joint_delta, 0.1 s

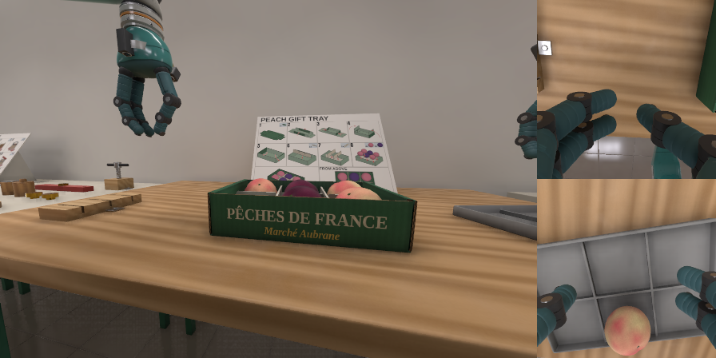R joints 151 93 -110 106 112 -88 30, 487 -331 129, 0 2 -100, 99 14 0, 80, tips 0 -49 146, 12 48 147, -12 48 147. L joints 123 92 -66 112 -68 103 -38, 453 293 171, 1 0 -100, 1 -100 0, 15, tips 0 17 146, 12 -16 147, -12 -15 147. Torso joints 333. Base. Camera 179 20 116, 97 21 -12, 21 -98 0

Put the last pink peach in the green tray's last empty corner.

R472539497447474485449501t500500500i500500500m500500500 L500500500499500500500501t500500500i500500500m500500500 B500500500
